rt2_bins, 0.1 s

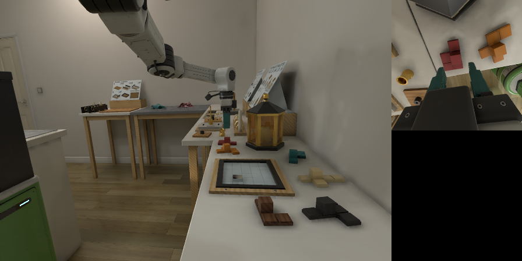R 515 594 99, 0 0 -100, -2 -100 0, 47. Base. Camera 544 -391 296, -18 96 -22, 98 17 -5

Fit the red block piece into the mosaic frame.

0 128 129 123 128 128 128 128 128 128 128
